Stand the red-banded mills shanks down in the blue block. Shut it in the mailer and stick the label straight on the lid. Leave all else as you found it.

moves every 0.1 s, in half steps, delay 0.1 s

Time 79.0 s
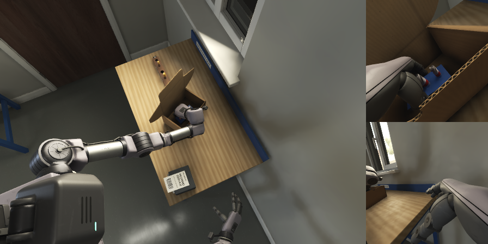C569 R538784254478560577579465550096t515488623i526605624m505606625r484606622l460602603e455750176 L490801375501600500569500428042t515482624i523425625m505425625r487426622l466426610e445727311

hold
Li500499500m500499500r500499500l500499500
Lt500499500i500499500m500499500r500499500l500499500
Lt500502500i500497500m500497500r500497500l499497500
Lt500506499i501493500m500494500r499494500l499493500
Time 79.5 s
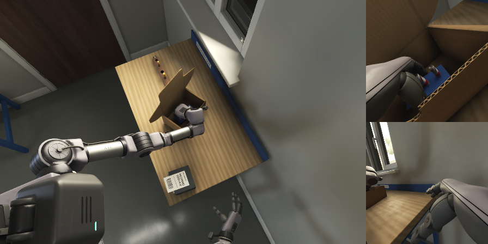C569 R538784254478560577579465550096t515488623i526605624m505606625r484606622l460602603e455750176 L490801375500600500569500428048t515485625i523422625m505423625r487423622l466424610e445727311

Lt500508499i501491500m500491500r499491500l498492500
Lt500506500i501492500m500491500r499491500l499494500
Li500496500r500495500l499496500
Lt500500501i500500499m500498500r500499500
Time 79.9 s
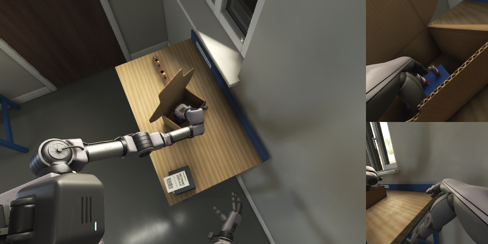C569 R538784254478560577579465550096t515488623i526605624m505606625r484606622l460602603e455750176 L490801375500600500569500428065t514493624i524413625m505412625r486413622l464415610e445727311

Li500502500m500501500r500501500
L500492500m500502500
L500478500m500502500r500501500
L500460500
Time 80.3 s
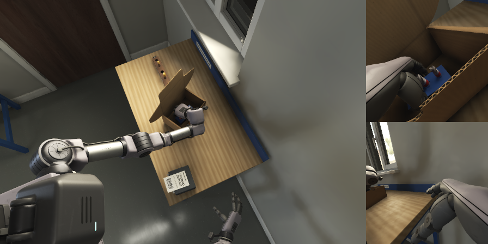C569 R538783254478560577579465550096t515488623i526605624m505606625r484606622l460602603e455750176 L490799375500600500569500428063t515492625i524415625m505414625r486414622l464414610e444728310

L500442500
L500424500
L500414500
L500420500
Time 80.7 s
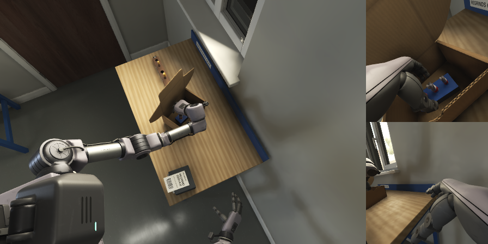C569 R538784254478560577579465550096t515488623i526605624m505606625r484606622l460602603e455750176 L490784375501600500569500428063t515492625i524415625m505414625r486414622l464414610e441731309

L500432500
L500452500500500502500
L500472500
L500488500
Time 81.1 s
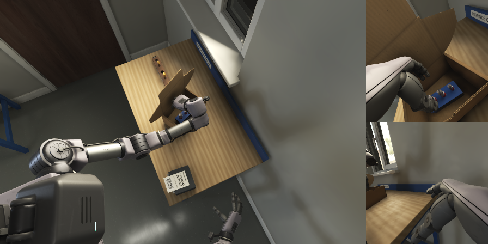C569 R538783254478560577579465550096t515488623i526605624m505606625r484606622l460602603e455750176 L490773375500600500569500428063t515492625i524415625m505414625r486414622l464414610e441731309

hold
hold
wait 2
L504500498500506500500
L506500496500512500500
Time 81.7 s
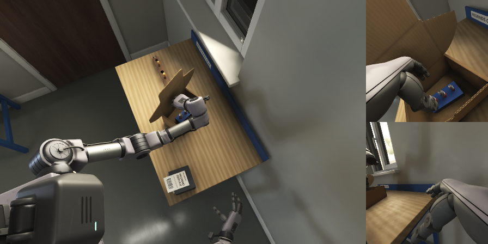C569 R538783254478560577579465550096t515488623i526605624m505606625r484606622l460602603e455750176 L490772375500600500568500427063t515492625i524415625m505414625r486414622l464414610e441731309

L512502491500520500500
L517502489500530500500
L521502485500538500500
L525502483500546500500
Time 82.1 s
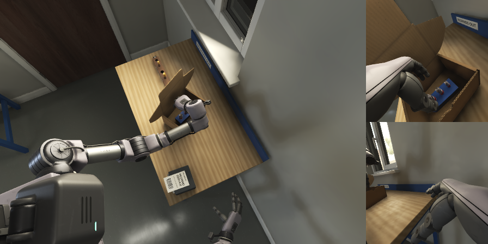C569 R538784254478560577579465550096t515488623i526605624m505606625r484606622l460602603e455750176 L493772373500600500554500416063t515492625i524415625m505414625r486414622l464414610e440733307

L527504480500548498500
L525504483500546498500
L525504483500548500500
L527506482500546500500
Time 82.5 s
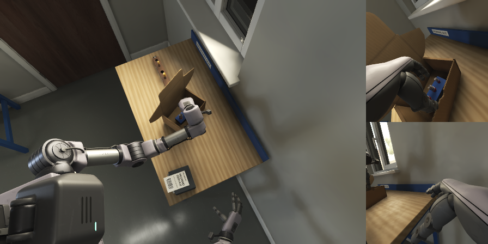C569 R538784254478560577579465550096t515488623i526605624m505606625r484606622l460602603e455750176 L499773369500600500517500401063t515492625i524415625m505414625r486414622l464414610e435738301

L523518485500538498500
L517528487500530498500
L508530494500516500500
L502526498500506500500
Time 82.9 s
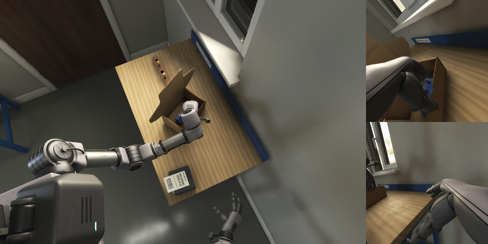C569 R538784254478560577579465550096t515488623i526605624m505606625r484606622l460602603e455750176 L503778366500600500495500400063t515492625i524415625m505414625r486414622l464414610e433740298

hold
L500504500500504500500
L500500502500510500500
L498500500500516500500
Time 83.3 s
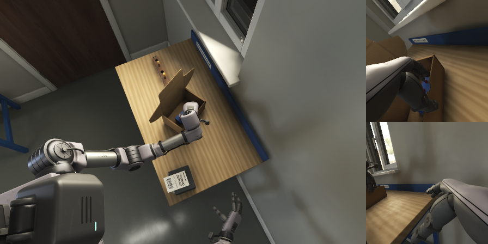C569 R538783254478560577579465550096t515488623i526605624m505606625r484606622l460602603e455750176 L503780366500600500490500400063t515492625i524415625m505414625r486414622l464414610e432741298

L498500500500522500500
L498500498500526500500
L498500498500530500500
L496500496500534498500
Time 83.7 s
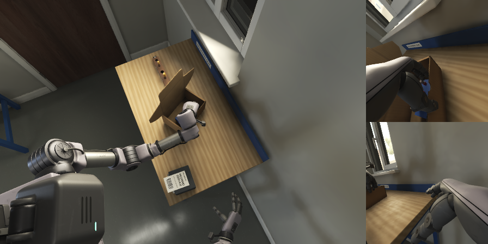C569 R538783254478560577579465550096t515488623i526605624m505606625r484606622l460602603e455750176 L503780366500600500471500404063t515492625i524415625m505414625r486414622l464414610e427743299

L492500494500536498500
L487500491500536500500i500501500m500501500
L483500487500536500500t498489499i500506500m500503499
L481500485500536500500t499478497i499511499m500506499
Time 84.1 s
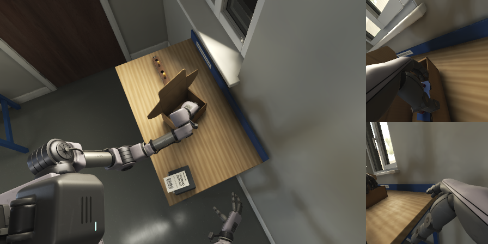C569 R538783254478560577579465550096t515488623i526605624m505606625r484606622l460602603e455750176 L500780364500600500448500415061t517491625i524415625m505415625r486414622l464414610e420746299

L479500485500538500500t500473496i499515499m500507499
L481500487498536500500t499485498i499509500m500503500
L488500493500522500500t498499500i500502500m500499500
L496500498500508500500t497506501i500498500m500497501
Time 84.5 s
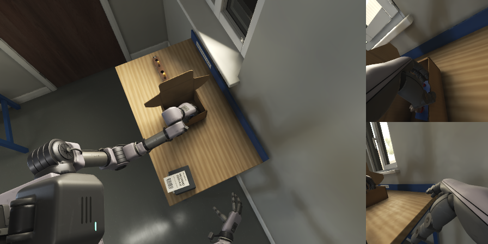C569 R538784254478560577579465550096t515488623i526605624m505606625r484606622l460602603e455750176 L496780362500600500430500428038t518474623i523422625m505421624r486414622l464414610e414748300

Lt497508501i500498500m500496501
L500500500t497509501i500497500
Lt498508500i500497500m500498500
Lt498506500i500497500
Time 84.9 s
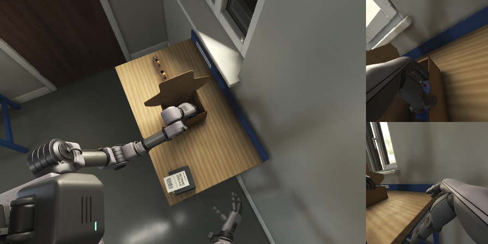C569 R538784254478560577579465550096t515488623i526605624m505606625r484606622l460602603e455750176 L496780362500600500429500429051t516484624i524419625m505417625r486414622l464414610e413748300

Lt499505500i500497500m500499500
L500502498
Lm500499500
Lt500502500i500499500
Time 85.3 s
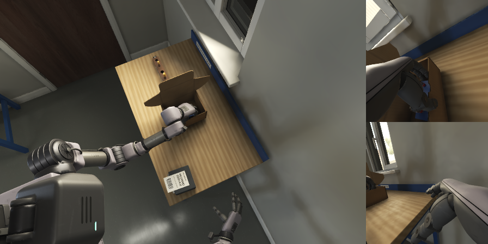C569 R538784254478560577579465550096t515488623i526605624m505606625r484606622l460602603e455750176 L496780361500600500429500429058t515489624i524416625m505415625r486414622l464414610e412748300

L500500500t500503500i500498500m500499500
hold
L496500498500508500500i500498500
L486500493500522500500
L477500489500532500500
L475500489500536500500t499501500
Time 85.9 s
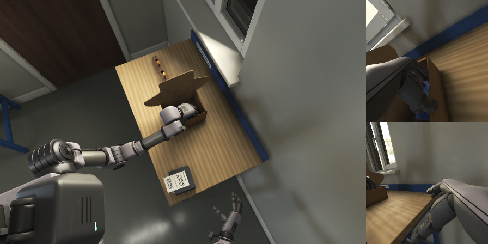C569 R538783254478560577579465550096t515488623i526605624m505606625r484606622l460602603e455750176 L494780360500600500422500437062t517491624i524413625m505415625r486414622l464414610e408749302

L475500491500536500500i500502500
L474500493500538500500t496501500
L474502495498538500500i500503500
L474500497498538500500t495500500
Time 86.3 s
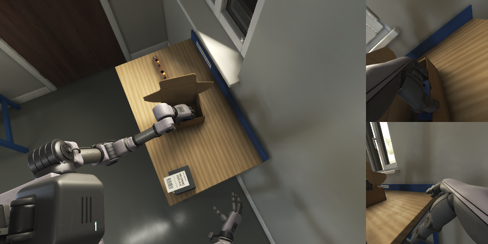C569 R538783254478560577579465550096t515488623i526605624m505606625r484606622l460602603e455750176 L489780359500600500409501460063t518492625i524413625m505415625r486414622l464414610e399749308

L474500497500538500500t494499500
L474500499500538500500t494499500
L474500501500538500500t494498499i500502500
L474500503500538500500t494498499
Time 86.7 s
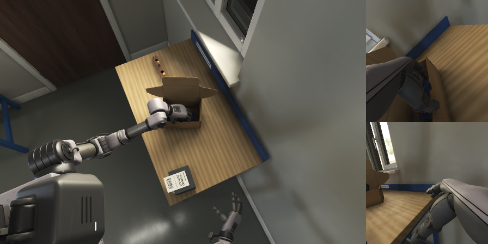C569 R538783254478560577579465550096t515488623i526605624m505606625r484606622l460602603e455750176 L484780358500600500401500485063t517493625i524414625m505415625r486414622l464414610e390746317

L474500503498538500500t493498499
L474500503498538500500
L476500505500538500500i500502501
L476500507500538500500
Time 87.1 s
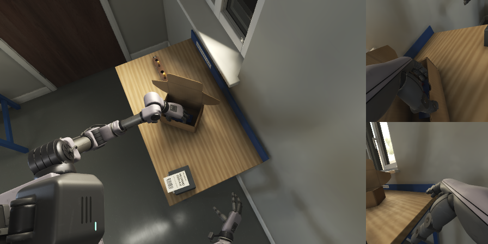C569 R538783254478560577579465550096t515488623i526605624m505606625r484606622l460602603e455750176 L478780359500600500401500512063t514492624i524415625m505415625r486414622l464414610e384741326

L478500509500538500500t496498500
L479500511500538500500
L479500511500538502500
L479500511500538502500t498498500i500502499
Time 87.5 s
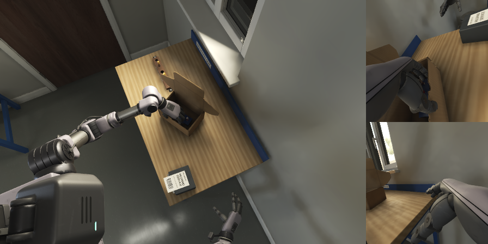C569 R538783254478560577579465550096t515488623i526605624m505606625r484606622l460602603e455750176 L473780361501600500408501539062t513492624i524415626m505415625r486414622l464414610e382736333

L481500513498538500500t499498500
L483500513500536500500
L485500513500534500500
L487500513500532500500t500498500
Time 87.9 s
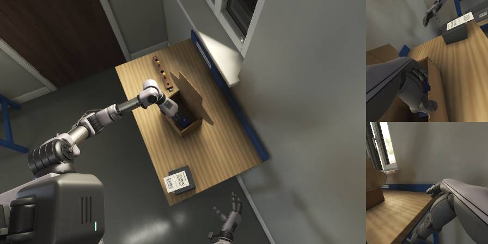C569 R538784254478560577579465550096t515488623i526605624m505606625r484606622l460602603e455750176 L470780363501600500419501559062t513492624i524415625m505415625r486414622l464414610e384734337

L489500513500526502500
L490500509500522502500
L492500506500516500500
L494500504500512500500
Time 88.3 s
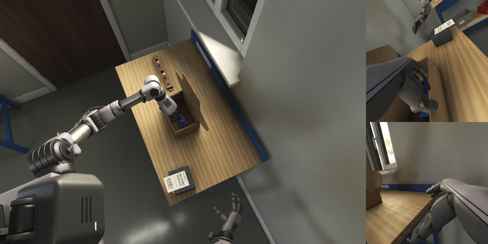C569 R538783254478560577579465550096t515488623i526605624m505606625r484606622l460602603e455750176 L467780366500600500434500575062t515492624i524415625m505415625r486414622l464414610e388732340

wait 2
L500500500
Li500502501
hold
L500500500500498500500t498502500i500499500m500497500r500497500l499497500
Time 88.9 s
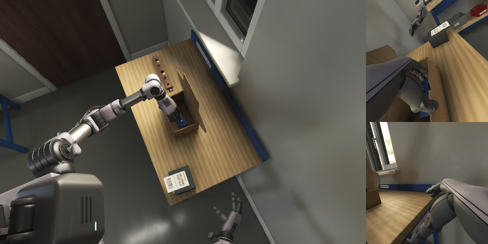C569 R538783254478560577579465550096t515488623i526605624m505606625r484606622l460602603e455750176 L467780366500600500436500577062t515492624i524415626m505415625r486414622l464414610e389732340

L500498500500492500500t498506500i500495500m500494500r499494500l499495499
L500484500500484500500t498506500i501494500
L500464502500480500500t498506500
L498454500500482500500t500502500
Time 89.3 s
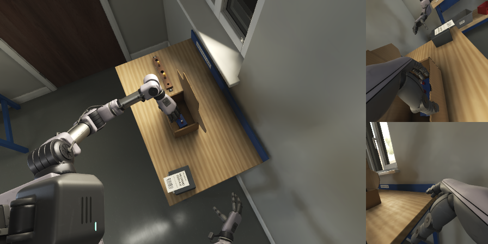C569 R538783253478560577579465550096t515488623i526605624m505606625r484606622l460602603e455750176 L467778366500600500430500571073t514497624i524409626m505410625r485409622l463409609e386731340

L500456500t501500500
L500470498t502499500
L502486500
hold
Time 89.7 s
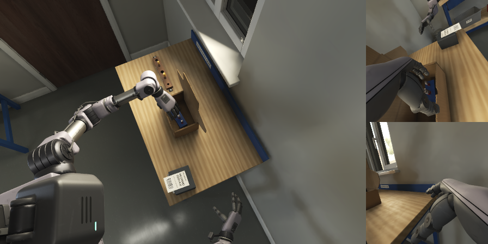C569 R538783254478560577579465550096t515488623i526605624m505606625r484606622l460602603e455750176 L467770366500600500426500567074t515498624i525409626m505409625r485408622l463409608e381727344

hold
hold
R508492502502500502500t500503501i500497501m500497500r500497500l501498501 L507496486498500498500t500497500i500502500m500503500r500503500l501503501
R516482501504500504500t500507501i499493501m500493500r501493500l501495503 L516490465496502496500t500493500i500505500m500507500r501507500l501506501
R532466500506498508500t500509501i499491501m500490500r501491500l501493503 L529478438490502493500t500491500i499508500m500510500r501510500l502509501
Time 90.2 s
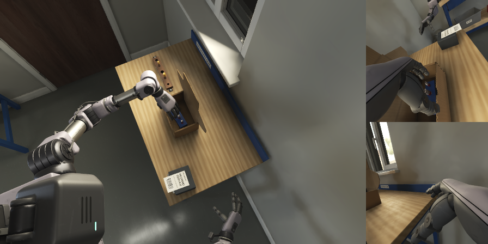C569 R539783254478560577579465550096t515488623i526605625m505606625r484605622l460601604e456750177 L467769365501600499426501567073t515497624i525409626m505410625r485409622l463410609e381728344

R544452500507498512500t500510500i499491500m500489500r501490500l501494503 L537466418485502489500t500489500i499510500m500511500r501510500l502509500
R550444497509500514500t500510500i499491500m500490500r501490500l501494503 L547456407481500487500t500489500i499510500m500505500r501510500l502509500
R548442495509500514500t500510500i499490500m500490500r501490500l501494503 L549450409477498487500t500497500i500504500m500505500r500505500l501503500
R548440495509498514500t500511500i499490500m500490500r501489500l502492502 L553440411471496490500t500497500i500504500m500504500r500504500l501503500
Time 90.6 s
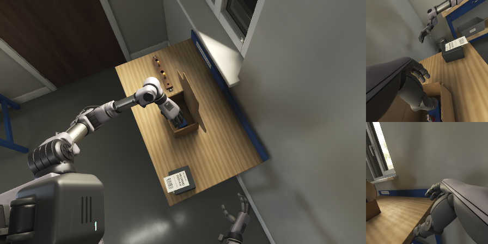C569 R548772254472553580582469548073t515503624i524590626m505591625r485591622l462592608e467747176 L476761346509599488427515567047t515483625i523422626m505422625r487423622l466423610e384733338

R550438495509498514500t500511500i499490500m500489500r501489500l502491501 L560432421469492490500i500503500m500501500
R546438493509498514500t500511500i499490500m500489500r501489500l502492500 L566428436467490490500t501482497i499511498m500504499r500501500
R542438492509498514500t500510500i499489500m500489500r501490500l502493499 L571424450463488492500t500499500i500502500m500501500
R542436492509500512500t500509500m500490500r500495500l502492499 L578422466462488496500t500503500i500499500
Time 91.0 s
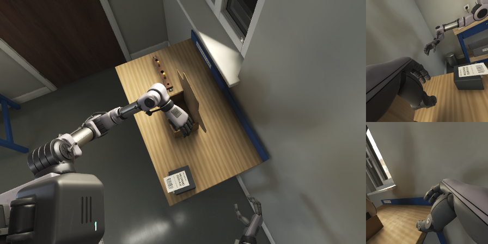C569 R558758252466544583584474548046t515516624i523577626m505577625r487577622l465580610e478741175 L490746329517593466425535556032t516474623i523429625m505426625r487425622l466425610e395737333

R541434490509500512500t500507500i499494500m500495500r500495500l502491500 L585418479460486498500
R539436488509498512500t500503500i500496500m500497500r500495500l501496500 L586418493460486500500
R537434488507498512500t500499500m500499500l501496500 L588416501460488502500
R535434488507498512500t500507498i500494498m500496499 L587416507460490504500
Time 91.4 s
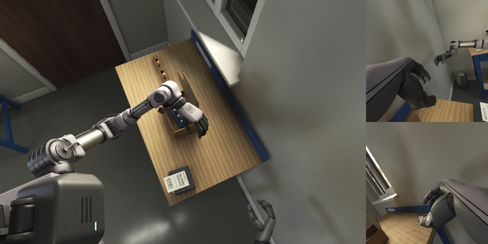C569 R566744250462535585585479547031t515524624i522569626m505569625r487570622l467571610e487735174 L508728324522579442420548536040t515481624i523426625m505426625r487425622l466425610e415734332

R533432486509498512500t500501500i500500499m500499500l500499500 L587414511460490506500
R531432484509498512500t500503500i500499500m500499500l500499500 L583416511462492508500
R529432482507498512500t500498501i500503501m500501501 L581416511463494510500
R527434482507498512500m500501500 L579414510465496510500
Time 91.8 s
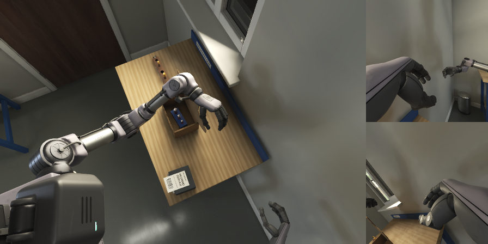C569 R573729247457527586586484548026t515526624i522567625m505567625r487568622l467569609e495728173 L527708326521560423416551516040t515481624i523426625m505426625r487425622l466425610e434723332

R523438485507498510500i500501500 L569420508468498508500
R517454487504500508500 L550438505474498507500
R512472491504500504500 L530460502484498505500
R504488496502500502500 L514480499
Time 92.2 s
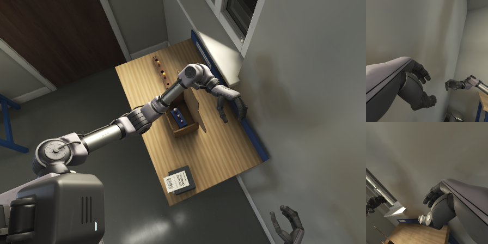C569 R578717244455521587587488548028t515525625i522568625m505568625r487568622l467569609e499724171 L540693327519543412412548505040t515481624i523426625m505426625r487425622l466425610e445712332

R500496498 L504494500498500500500
hold
hold
hold
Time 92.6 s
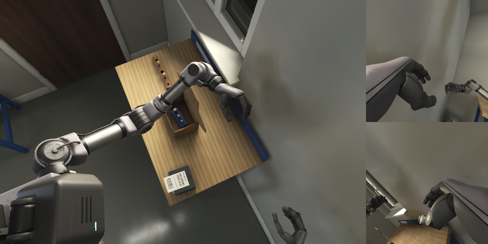C569 R578716243455520587587488548028t515525625i522568625m505568625r487568622l467569609e500723171 L541691327519542411412548504040t515481624i523426625m505426625r487425622l466425610e446711332

hold
B500502500
B499509500
B497518499
B495528499
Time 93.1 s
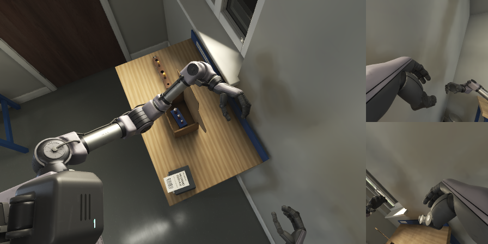C569 R576716246455520587587488548028t515525625i522568625m505568625r487568622l467569609e497723174 L539691329519542411412548504040t515481624i523426625m505426625r487425622l466425610e444711335

B494536498
L500500502 B493545498
B492551498
B490557498
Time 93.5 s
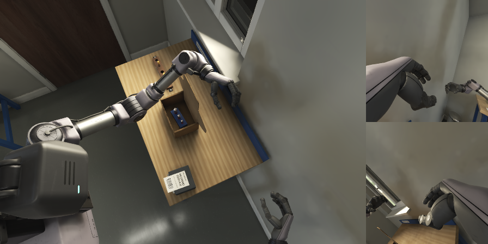C569 R566716261456520587587488547028t515525625i522568625m505568625r487568622l467569609e487723189 L529691344518542411412548504040t515481624i523426625m505426625r487425622l466425610e434711350

B489561497
R500500500 B489566497
B489568497
B489568497
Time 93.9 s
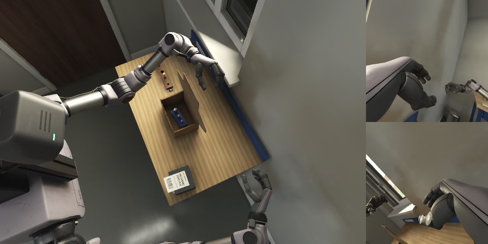C569 R550716283456520588588488546028t515525625i522568625m505568625r487568622l467569609e471724212 L514691367517542411412548505040t515481624i523426625m505426625r487425622l466425610e419711373

B489568497
B489566497
B490562497
B490559497
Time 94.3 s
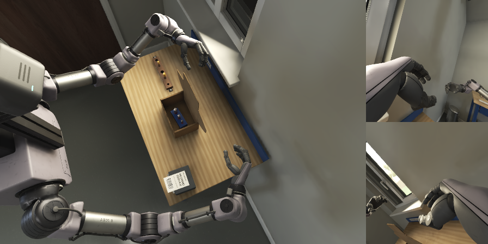C569 R536716304457520588588488546028t515525625i522568625m505568625r487568622l467569609e459723230 L501691388517542411412548506040t515481624i523426625m505426625r487425622l466425610e408711392

B491553498
B492546498
B494537498
B495530498
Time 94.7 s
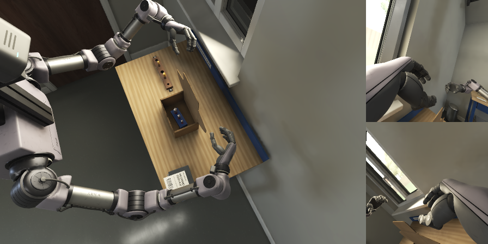C569 R524716323458520588588488545028t515525625i522568625m505568625r487568622l467569609e443724253 L489691407516542411412548507040t515481624i523426625m505426625r487425622l466425610e394711415

B497521499
B498512500
hold
hold
